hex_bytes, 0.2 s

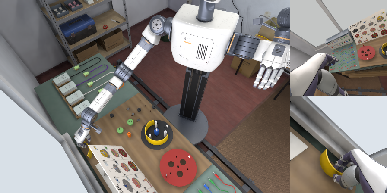R -434 1105 457, 0 100 0, -70 0 -71, 9, tips 15 35 124, 24 59 125, 6 58 125, -10 40 66, -22 39 60. L 422 609 523, 0 100 0, 46 0 89, 96, tips 15 12 123, 21 -106 124, 4 -106 125, -13 -107 122, -28 -104 102. Base. Camera 1177, -5 81 58, 100 7 0

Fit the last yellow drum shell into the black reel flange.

8007FA815800800800FB88018238018017CE8018007D0800800800800800800800800800800800800800000800800800800800800800800800800800800800800800800800800
